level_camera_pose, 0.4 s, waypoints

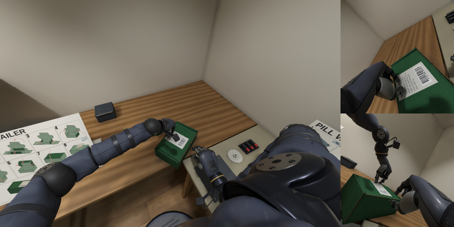R 116 557 287, -31 62 72, -17 -78 60, 7, tips 15 31 124, 16 63 126, 7 43 74, -10 40 66, -21 39 60. L 3 567 406, 6 99 9, -51 10 -85, 5, tips 16 -32 125, 16 -60 125, 7 -44 74, -10 -40 66, -21 -39 60. Base. Head -28 45. Camera 665, 0 71 71, 100 0 0
R529639322469562572483422560007t500500500i500500500m500500500r500500500l500500500 L501642351506599509449510415005t500500500i500500500m500500500r500500500l500500500 B500500500 E500500

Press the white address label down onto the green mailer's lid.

R527652318471572564470430565007t500499500i500501501 L501644351505599509449510415004t498498500i500499500m499500500l501500500
